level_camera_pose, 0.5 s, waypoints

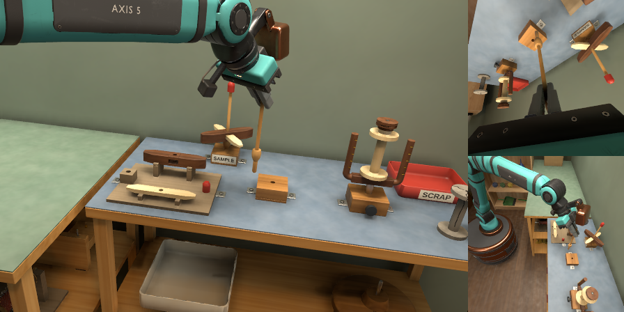R 80 226 750, 44 74 50, -75 0 66, 7. Camera 453, 3 43 90, 100 -8 0
R520556438544574550425500566007

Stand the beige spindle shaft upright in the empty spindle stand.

R527558437545574550426500567000
